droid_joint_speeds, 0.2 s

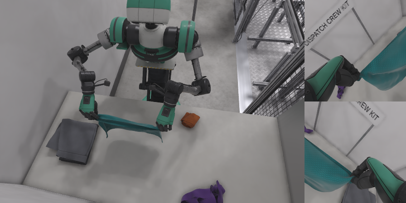R joints 70 58 -52 112 54 -75 41, 552 -216 1137, 17 2 -98, 98 10 17, 0, tips 14 39 124, 21 50 126, 4 50 125, -13 47 122, -28 49 109. L joints 50 24 -22 110 30 -96 21, 553 142 1139, 16 -3 -99, -97 20 -17, 0, tips 16 -43 124, 22 -51 126, 3 -49 126, -13 -47 122, -28 -49 110. Torso joints 324. Base. Camera 855 219 1950, -47 -16 -87, -20 98 -8

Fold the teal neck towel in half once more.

[0.00, 0.00, 0.00, 0.00, 0.00, 0.00, 0.00, 1.00, 0.000, 0.000, 0.000, 0.000, 0.000, 0.000, 0.000, 0.000, 0.000, 0.000, 0.000, 0.000, 0.000, 0.000, 0.000, 0.00, 0.00, 0.00, 0.00, 0.00, 0.00, 0.00, 1.00, 0.000, 0.000, 0.000, 0.000, 0.000, 0.000, 0.000, 0.000, 0.000, 0.000, 0.000, 0.000, 0.000, 0.000, 0.000, 0.000, 0.000, 0.000, 0.00]
